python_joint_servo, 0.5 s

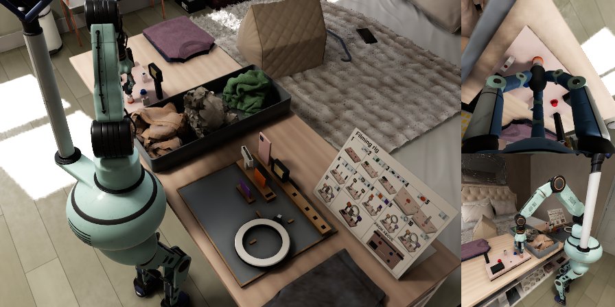R joints -48 38 96 -8 41 -34, 355 401 929, 3 1 -100, 4 100 1, 23, tips 0 -20 146, 17 10 146, -18 10 146. Torso joints 306. Base. Camera -518 -865 2098, 53 42 -74, 62 -79 -1
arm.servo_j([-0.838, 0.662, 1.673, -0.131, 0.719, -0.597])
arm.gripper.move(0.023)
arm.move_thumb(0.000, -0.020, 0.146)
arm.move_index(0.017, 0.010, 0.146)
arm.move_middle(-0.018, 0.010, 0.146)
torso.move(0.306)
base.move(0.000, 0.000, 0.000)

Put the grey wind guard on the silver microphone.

arm.servo_j([-0.835, 0.686, 1.676, -0.136, 0.690, -0.594])
arm.gripper.move(0.009)
arm.move_thumb(0.000, -0.004, 0.139)
arm.move_index(-0.002, -0.001, 0.136)
arm.move_middle(0.002, -0.002, 0.135)
